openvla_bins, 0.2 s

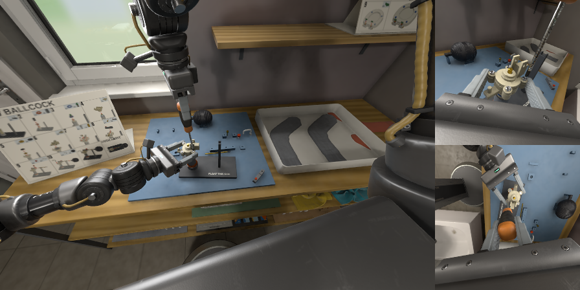R -91 -92 397, 1 65 76, -41 -69 60, 28. L -112 16 553, 70 -38 61, 70 54 -47, 72. Base. Head -16 50. Camera 1397, 0 -65 -76

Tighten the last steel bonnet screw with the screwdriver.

128 128 128 129 74 64 1 128 128 128 128 128 128 143 128 128 128 128 128
